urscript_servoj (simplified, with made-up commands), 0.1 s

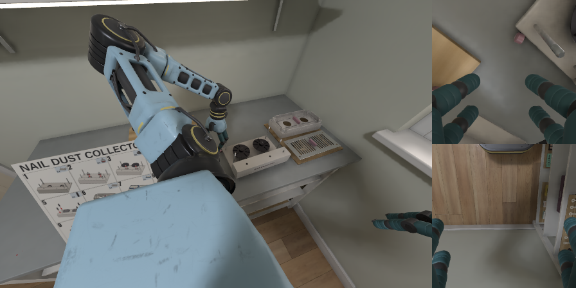R joints 108 22 -87 99 108 -97 -12, 411 -21 275, 0 0 -100, 0 100 0, 112, tips 19 -66 131, 19 66 131, -19 66 131, -19 -66 131. L joints 42 127 -75 123 109 -65 125, 196 488 91, -16 -14 -98, 68 -73 -1, 42, tips 19 28 131, 19 -31 131, -19 -35 132, -19 35 132. Torso joints 700. Base. Head 72 49. Camera 76 76 578, 20 63 -75, 95 -30 0
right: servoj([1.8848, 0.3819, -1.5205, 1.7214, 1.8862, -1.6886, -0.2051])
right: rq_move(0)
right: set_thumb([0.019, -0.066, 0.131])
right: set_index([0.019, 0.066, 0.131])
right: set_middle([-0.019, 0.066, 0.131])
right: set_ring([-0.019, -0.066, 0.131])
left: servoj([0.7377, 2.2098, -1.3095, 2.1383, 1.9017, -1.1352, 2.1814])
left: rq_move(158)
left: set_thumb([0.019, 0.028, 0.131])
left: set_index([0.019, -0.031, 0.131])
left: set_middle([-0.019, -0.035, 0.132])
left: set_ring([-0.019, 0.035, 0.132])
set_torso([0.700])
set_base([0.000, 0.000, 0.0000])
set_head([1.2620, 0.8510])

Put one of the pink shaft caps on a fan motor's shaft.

left: servoj([0.7568, 2.1973, -1.3316, 2.1556, 1.8417, -1.1117, 2.1471])
left: rq_move(185)
left: set_thumb([0.019, 0.023, 0.131])
left: set_index([0.019, -0.025, 0.131])
left: set_middle([-0.019, -0.023, 0.132])
left: set_ring([-0.019, 0.023, 0.132])
set_base([0.000, 0.000, -0.0004])
